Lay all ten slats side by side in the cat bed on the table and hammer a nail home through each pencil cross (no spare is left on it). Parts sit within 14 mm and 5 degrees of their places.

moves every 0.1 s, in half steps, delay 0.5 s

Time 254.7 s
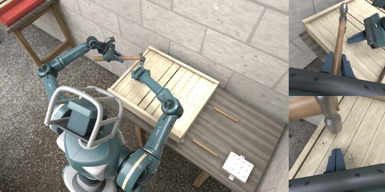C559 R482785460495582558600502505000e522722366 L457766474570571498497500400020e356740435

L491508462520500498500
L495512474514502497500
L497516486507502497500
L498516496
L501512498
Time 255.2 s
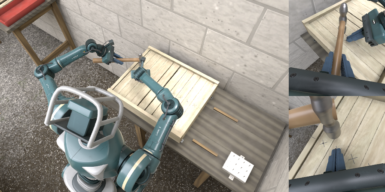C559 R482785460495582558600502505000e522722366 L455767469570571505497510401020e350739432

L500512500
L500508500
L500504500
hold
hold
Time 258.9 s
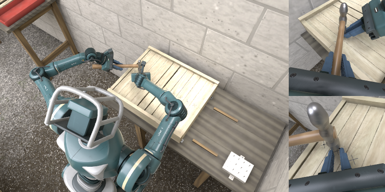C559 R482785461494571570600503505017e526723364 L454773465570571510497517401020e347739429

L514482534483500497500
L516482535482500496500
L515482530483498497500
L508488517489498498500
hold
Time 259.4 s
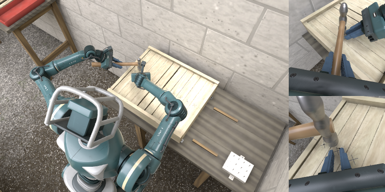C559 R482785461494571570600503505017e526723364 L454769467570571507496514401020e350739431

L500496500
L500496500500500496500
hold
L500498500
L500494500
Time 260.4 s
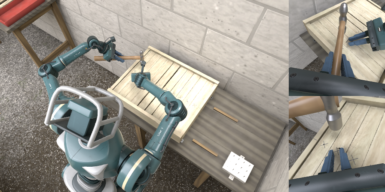C559 R482785461494571570600503505017e526723364 L457766474570572498497500400020e357741435

R504492479510500499500 L455478512
R505482465522500499500 L475486506
R502472454531500500500
R500470453532500501500
R501472461529500499500
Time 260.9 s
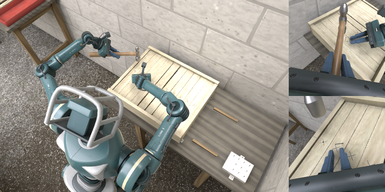C559 R483785457495570571600502505017e529721362 L449757477570571498497500400020e353738433

R500482477517500499500
R498492492507498500500 L500496500
hold
R500502500500500500500
hold
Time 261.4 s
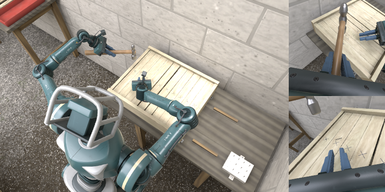C559 R484778447495551586600500505017e540726353 L445756478570571498497500400020e352737432

hold
hold
hold
hold
hold
L500496500
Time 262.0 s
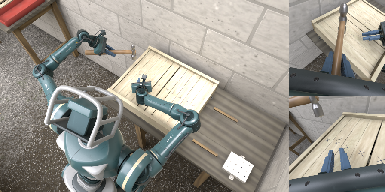C559 R484778446495549587600500505017e541727352 L445756478570571498497500400020e352737432

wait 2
B500502500
B501506500
B501511500
B502517501
L498496499499500497500 B503523501
B504529501
B504532501
B504534501
R500498500 B504535501
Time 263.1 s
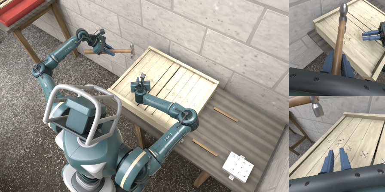C559 R480778449495549587600500506017e538727355 L442756481570572498497500400020e348737435

B504536501
B504536501
B504534501
B504531501
B503528501
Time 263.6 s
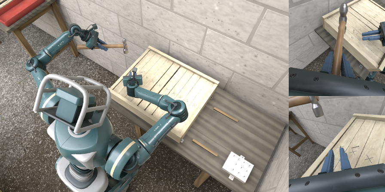C559 R468778461495549587600500506017e526727367 L429756493570572498497500400020e336737447

B503523501
B502518501
L503496499 B501512500
hold
hold
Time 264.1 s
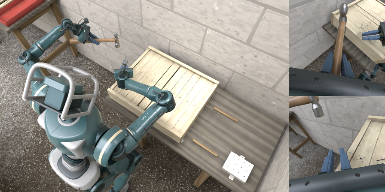C559 R454777473494549587600500506017e513727380 L416756505570572498498500400020e323737459

hold
hold
hold
R511496497486512503500
R525494494472524504500
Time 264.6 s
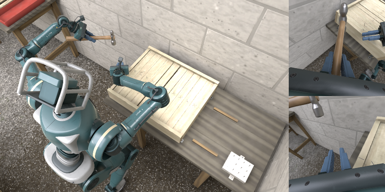C559 R450777477494549587600500506017e509727384 L412756509570572499498500400020e319737462

R531490491462530505500
R535492489458534507500
R535490489455538508500
R532490486455538508500
R533492485457538509500
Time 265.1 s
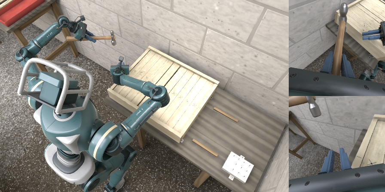C559 R453777476500557582600502498017e507723385 L412756509570572499498500400020e319737462

R534494483459538510500
R535496484466544514500
R540496484475550515500
R542500485481552516500
R542502488481554516500
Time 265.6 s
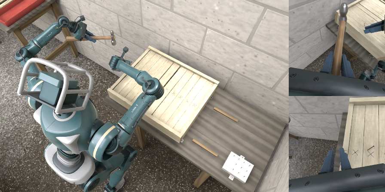C559 R462775473517584551594502465017e500714389 L412756509570572499498500400020e319737462

R540504489482554517500
R538504488486552519500
R538502488489552522500
R537502490489552522500
R530504493492550521500
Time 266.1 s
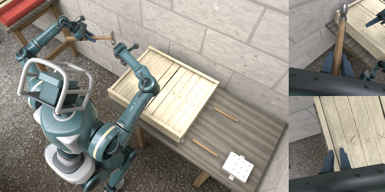C559 R472774470520596520569501428017e496715392 L412756509570572499498500400020e319737462

R524506496493544519500
R519516495494528513500
R514524497497512505500
R508518498
hold
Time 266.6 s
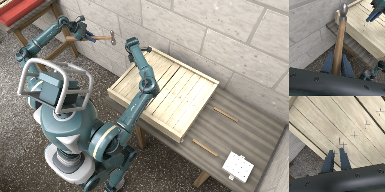C559 R481775467506600503527501404017e497719392 L412756509570572499498500400020e319737462

hold
hold
R500512500
R498526499
R498534499 L500498500
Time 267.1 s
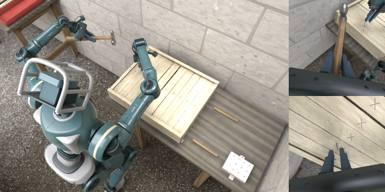C559 R485779466500600500514500401017e498722392 L412756509570572499498500400020e319737462

R498530499
R498524499
R500516500
hold
R500502500
hold
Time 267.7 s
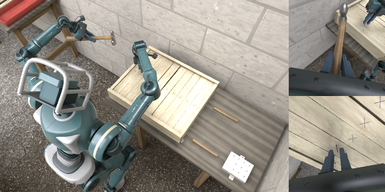C559 R484785466500600500514500401017e498725393 L412756509570572499498500400020e319737462

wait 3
R500504500
R500506500
R500506500
hold
hold
R500504500
R500502500
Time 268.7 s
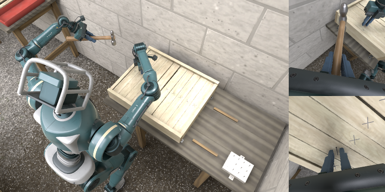C559 R484787466500600500514500401017e498726393 L412756509570572499498500400020e319737462

hold
hold
R500500500500500500493
hold
R498502499500500500496
hold
R501502498500500500497
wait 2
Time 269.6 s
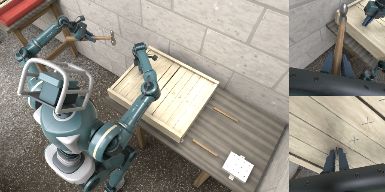C559 R484787466500600499514499401009e498726393 L412756509570572499498500400020e319737462

hold
R500480500
R500458500
R500446500
R498450499
R500468500
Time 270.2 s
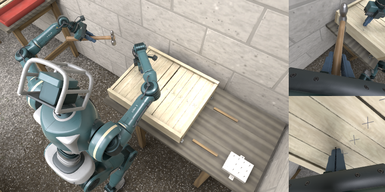C559 R484787466500600499514499401001e498726393 L412756509570572499498500400020e319737462

R500488500
hold
hold
hold
hold
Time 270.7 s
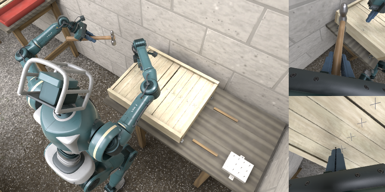C559 R484777466500600499514499401001e498721392 L412756509570572499498500400020e319737462

R501500498
hold
R501500498
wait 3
B500497500
B499491500
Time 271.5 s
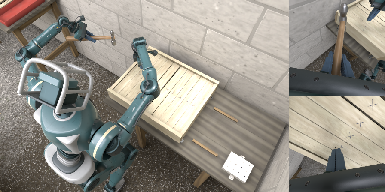C559 R484777466500600499514499401001e498721392 L412756509570572499498500400020e319737462

B499484500
B498479500
L501496498 B498474500
B497470500
B497466500
B497465500
B497464500
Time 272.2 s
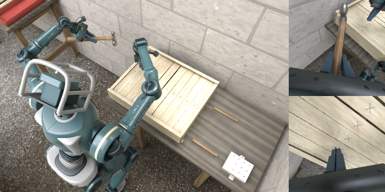C559 R488777463500600499514499401001e502721388 L415756506570572499498500400020e323737459

B497465499
B497466499
B497469500
B498473500
B498477500
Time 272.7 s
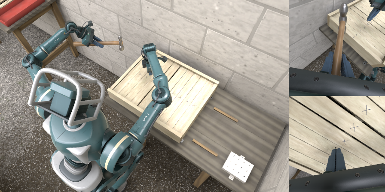C559 R501777452500600499514499401001e515721377 L428756494570572499498500400020e336737447

B499483500
B499489500
hold
hold
hold
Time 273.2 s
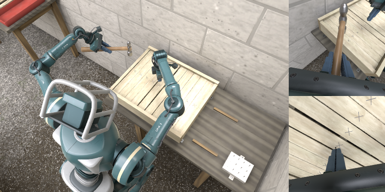C559 R513777440500600499514499401001e527721366 L441756483570572498498500400020e348737436

hold
hold
R522500476500510500500
R545502453500522500500
R562500437502530501500
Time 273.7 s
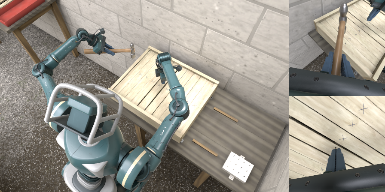C559 R516777438500600499514499401001e529721364 L444756481570572498498500400020e350737435

R564500433502532501500
R566500430500532500500
R565502432500530500500
R565502432500532500500
R565502432500532500500
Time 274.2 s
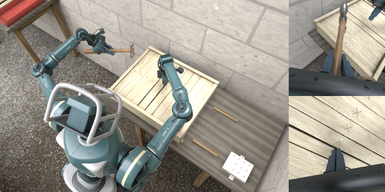C559 R522777431500600499504499400001e539720356 L444756481570572498498500400020e350737435

R567502433500532500500
R565502432499530502500
R566502430497532501500
R565502432498532499500
R562502437500530500500
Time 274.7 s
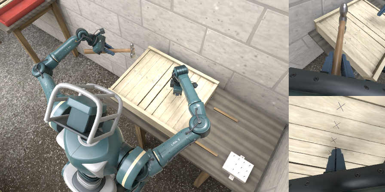C559 R539777413500600501475501403001e553719337 L444756481570572498498500400020e350737435

R552502445500526500500
R531500465
R510498487500506500500
R500498500
hold
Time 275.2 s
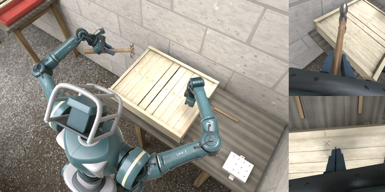C559 R556778395500600500448500415001e560721318 L444756481570572498498500400020e350737435

R500500500
hold
hold
R499500502
hold
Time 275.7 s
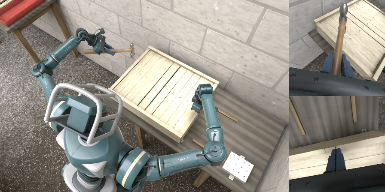C559 R562778389500600500440500420001e561721314 L444756481570572498498500400020e350737435

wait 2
R497516501e500500504
R495532504e500504504
R495534504
R497524501
hold
R501504498
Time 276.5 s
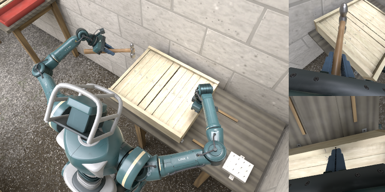C559 R562779390500600500440500420001e561721314 L444756481570572498498500400020e350737435

hold
hold
R500502500
R500506500
hold
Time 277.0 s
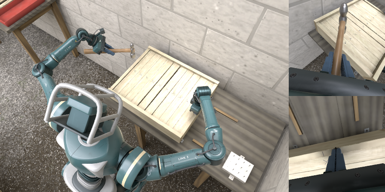C559 R561785390500600500440500420001e561723315 L444756481570572498498500400020e350737435

hold
hold
R500504500
R500508500
hold
L500498500
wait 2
R500504500
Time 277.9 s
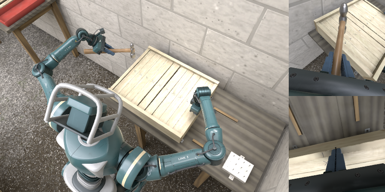C559 R561785390500600500440500420001e561723315 L444756481570572498498500400020e350737435

R500500500
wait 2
R498498499
R501496498
hold
R504498498
hold
R501502498
hold
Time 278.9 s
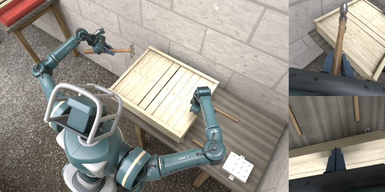C559 R561785390500600500440500420001e561723315 L444756481570572498498500400020e350737435

hold
hold
R500500500500500500515
hold
hold
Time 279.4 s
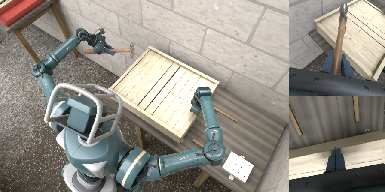C559 R562785390500600500440500420001e561723315 L444756481570572498498500400020e350737435

hold
hold
hold
R498490499
R498480499502500504500
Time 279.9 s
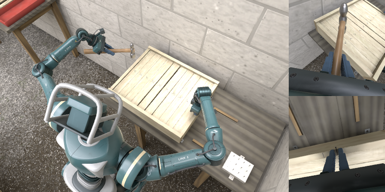C559 R562785390500600500440500420016e561723315 L444756481570572498498500400020e350737435

R500482500509500512500
R499492502515500521500
R497498501519500526500
R496498502520498529500
R497498501520498529500
R497496501522500530500
R499496502523500528500
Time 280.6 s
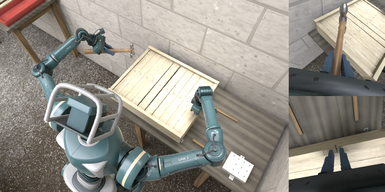C559 R561782390494600504440500420016e562724312 L444756481570572498498500400020e350737435

R497496501521500527500
R497496501520500529500
R497494501520500529500
R499496502519500526500
R499496502519500523500
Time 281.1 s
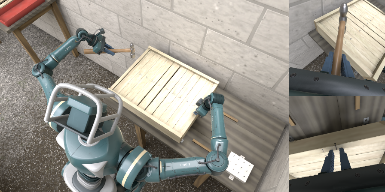C559 R561782390469592523440500420016e563730303 L444756481570572498498500400020e350737435

R500504500511500516500
R501512498505500508500
hold
hold
hold
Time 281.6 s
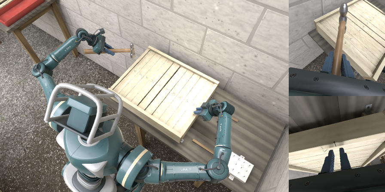C559 R560781391448576539440500420016e563735299 L444756481570572498498500400020e350737434

R498504499
R500508500
hold
R500502500
hold
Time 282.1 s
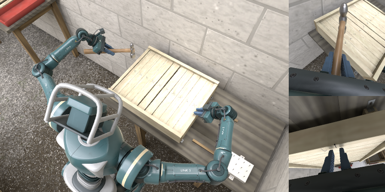C559 R560782391444572542440500420016e563737298 L444756481570572498498500400020e350737435

hold
R498504499
R498506499
R500506500
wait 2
R501506498
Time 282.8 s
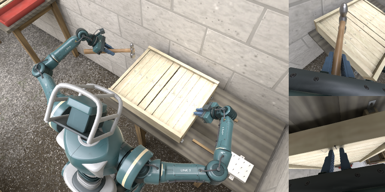C559 R560783391445572542440500420016e563737298 L444756481570572498498500400020e350737435

R501510498
hold
hold
R500506500
R500502500
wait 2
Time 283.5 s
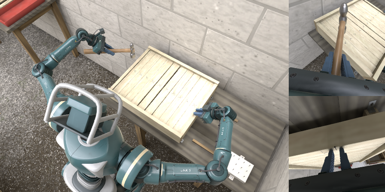C559 R560784391444572542440500420016e563738298 L443756481570572498498500400020e350737434

R505498496
R511496493
R515496490
R513500489
R510506492
R504510498
hold
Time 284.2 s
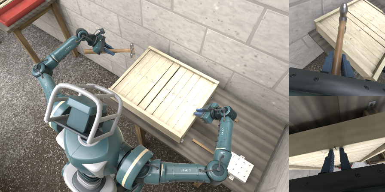C559 R561783390444572541440500420016e563737298 L444756481570572498498500400020e350737435

hold
hold
R500500500500500500493
hold
hold
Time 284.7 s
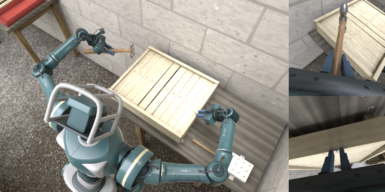C559 R563785389444572542440500420016e563738298 L444756481570572498498500400020e350737435

R500500500500500500497
hold
R499500497500500500497
hold
R500500500
hold
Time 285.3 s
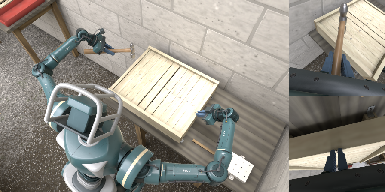C559 R563785389444572542440500420004e563738298 L444756481570572498498500400020e350737435

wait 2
R501484498
R502470497
R505466496494500491500
R506470494486500480500
R506470494476500467500e501456514 Le497500498
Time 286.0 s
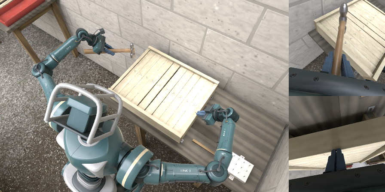C559 R563785389444572541440500420002e563738298 L444756481570572498498500400020e350737435

R506466494469500458500e499446525
R505466496465500453500
R503470499467498454500
R495476504476484459500
R487480511484468469500
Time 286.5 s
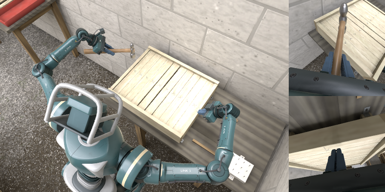C559 R564777388455582534440500420002e563732299 L444756481570572498498500400020e350737435

R478490517488454477500
R472496523493446481500
R468498525493444484500
R467498527496444484500
R466500529499444483500
